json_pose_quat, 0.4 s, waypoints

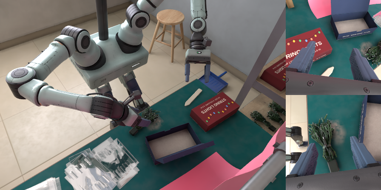R 378 -131 93, 4 65 -76, 100 3 8, 66. L 406 139 171, 61 -51 -60, -64 -77 0, 70. Camera 763 -415 777, -53 40 -75, 60 80 0
{"right": {"position": [0.378, -0.131, 0.093], "rotation": [0.222, -0.643, -0.682, -0.268], "gripper": 0.066}, "left": {"position": [0.406, 0.139, 0.171], "rotation": [0.153, 0.840, -0.307, 0.420], "gripper": 0.070}}

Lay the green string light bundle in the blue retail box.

{"right": {"position": [0.361, -0.127, 0.090], "rotation": [0.233, -0.586, -0.741, -0.230]}, "left": {"position": [0.405, 0.142, 0.172], "rotation": [0.154, 0.840, -0.308, 0.419]}}
